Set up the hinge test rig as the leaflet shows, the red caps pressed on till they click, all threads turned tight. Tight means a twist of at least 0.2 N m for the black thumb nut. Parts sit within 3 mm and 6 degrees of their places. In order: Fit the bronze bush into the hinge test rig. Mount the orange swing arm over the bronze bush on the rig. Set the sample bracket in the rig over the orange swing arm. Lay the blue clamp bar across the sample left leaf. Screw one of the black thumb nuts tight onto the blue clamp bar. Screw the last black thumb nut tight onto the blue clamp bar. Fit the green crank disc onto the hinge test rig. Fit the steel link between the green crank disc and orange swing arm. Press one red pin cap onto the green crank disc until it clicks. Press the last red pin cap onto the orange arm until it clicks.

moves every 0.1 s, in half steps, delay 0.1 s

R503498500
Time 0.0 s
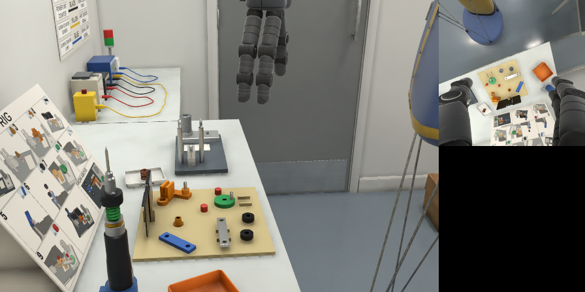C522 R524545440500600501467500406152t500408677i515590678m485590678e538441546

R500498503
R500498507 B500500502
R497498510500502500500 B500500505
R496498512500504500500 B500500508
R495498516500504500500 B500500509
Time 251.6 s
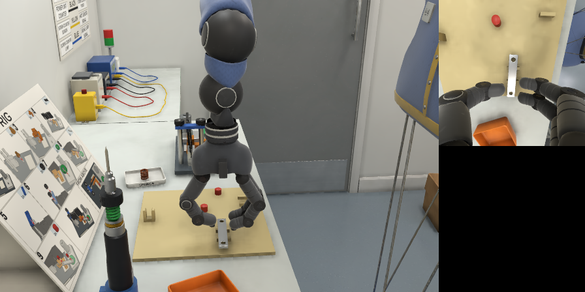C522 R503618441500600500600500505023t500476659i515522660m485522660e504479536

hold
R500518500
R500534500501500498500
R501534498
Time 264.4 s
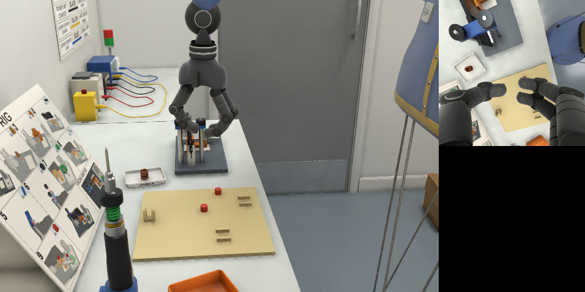C522 R492593493498600502594503467019t500479658i515520660m485520660e508469591

R503530382e470536400
R500550396497500498500e473546405
R503568412
R504576448
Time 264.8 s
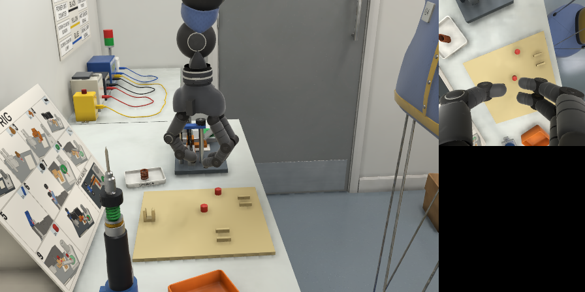C522 R492602473501600501594500467019t500479658i515520660m485520660e503475574

R502574481
R501560498
R503542502
R503518500
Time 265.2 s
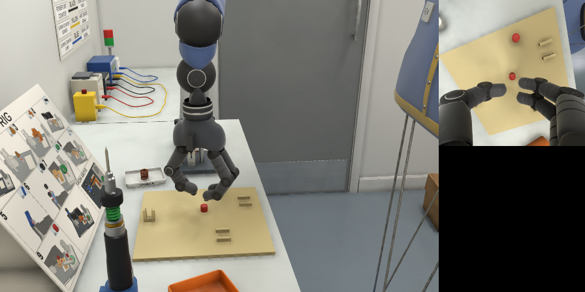C522 R492617468501600500594500467019t500479658i515520660m485520660e500487566

R501504498
R501498498
hold
R501500498
R503514500
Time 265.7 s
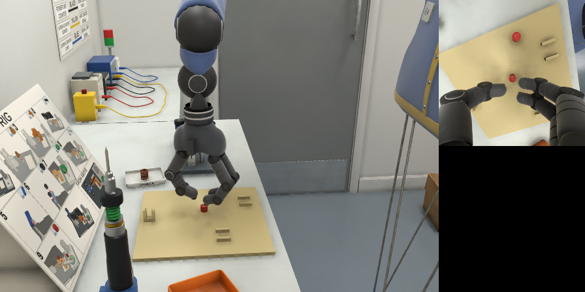C522 R492619468500600500594500467019t500479658i515520660m485520660e500489566

R504524501
R504522501
R503516500
R501512498
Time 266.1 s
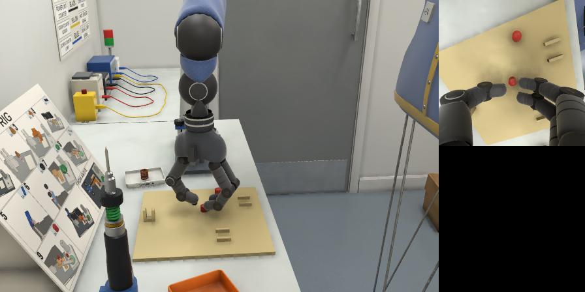C522 R492623469500600500594500467019t500479658i515520660m485520660e500492566

R501508498e500504497
R501504498
hold
R503498500500498500500
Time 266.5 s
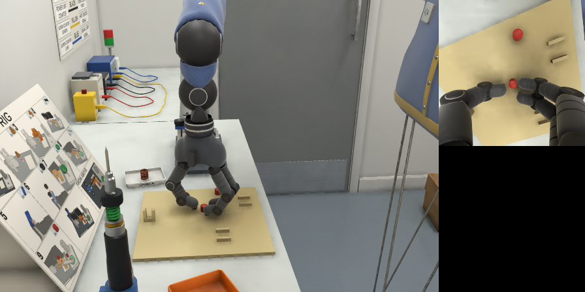C522 R492625469500600500594500467019t500479658i515520660m485520660e500493565

Rt500505500i500495500m500495500
hold
Rt500505500m500495500
Rt500503500i500495500m500495500
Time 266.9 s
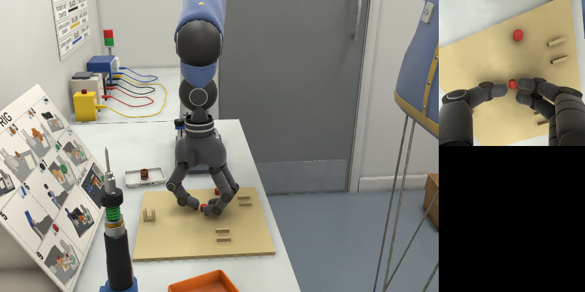C522 R492625469500600500595500468011t500483658i515517660m485516660e500493566

Rt500503500i500495500m500495500
Rt500498500i500500501m500495500
Ri500501500m500495500
Rt500500499i500498499m500500499
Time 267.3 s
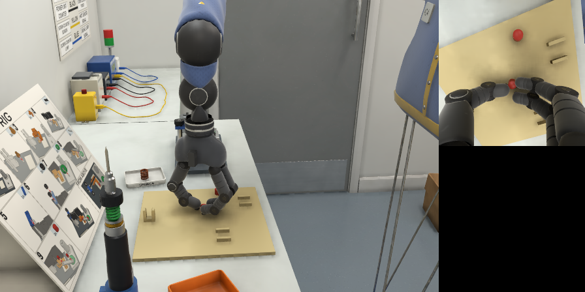C522 R492625469500600500595500468006t500484659i515515661m485511660e500493566

Rt500503499i500497499m500499499
Rt500505498i500496498m500499498
Rt500503499i500497499m500499500
Rt500503499m500499500
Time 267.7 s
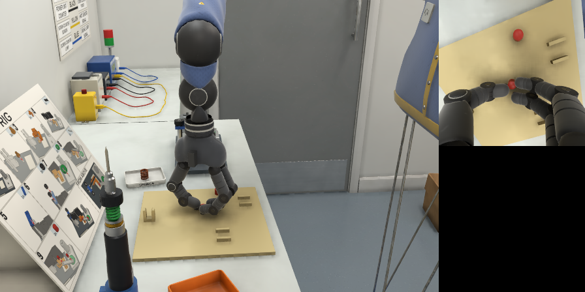C522 R492625469500600500595500468005t500484658i515515660m485509659e500493566

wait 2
R502498497t500503498i500495498
R502496497
R501494498t500504498
R501492498
R503490500m500499499
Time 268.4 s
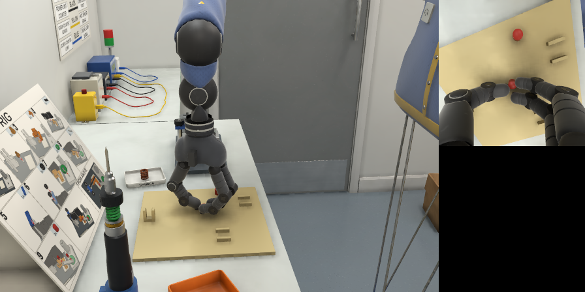C522 R492625469500600500595500468004t500484658i515515661m485509659e500492566

R503484500
R501466498
R501446498
R501416498i500494497
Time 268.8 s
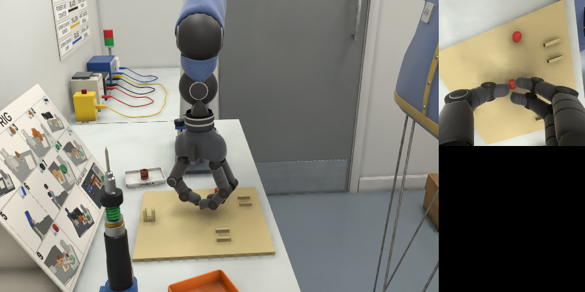C522 R492619469500600500595500468004t500485659i515515661m485508659e500488567

R502394501e512432517
R500390523t500504498m500499500e518426533
R503398547500502500500t500505498e521434558
R503422582501508498500i500493497
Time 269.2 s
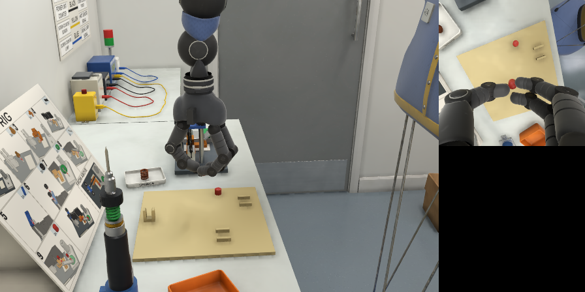C522 R492600471500600500595500468004t500485659i515515661m485508658e503476572

R503452607501514498500m500499500e528466600
R503474620501518498500t500505497e538452600
R503484620501518498500e542458601
R503488620501520498500e542484608
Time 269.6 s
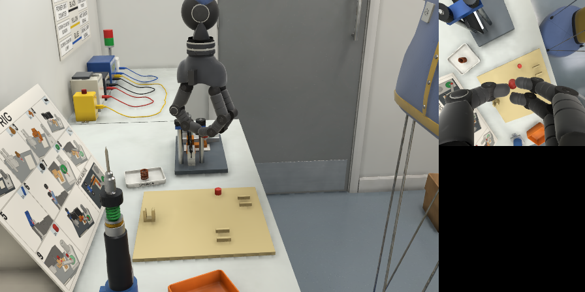C522 R492588496499600500590500457003t500485659i515515661m485507658e512462599

R503490620501522498500e542502614
R503490620503522500500e545506611
R505492621503522500500e552506608
R503492620501522498500e557508605
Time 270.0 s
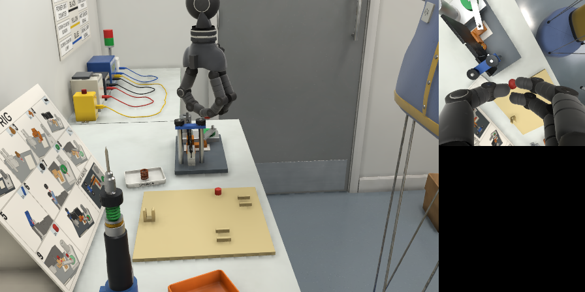C522 R493586523500600499582500443003t500485659i515515661m485507658e523463624

R503490620501520498500e562510604
R502492621503520500500e564512598
R503496620502520501500e570516594
R504506618503518500500e569520589
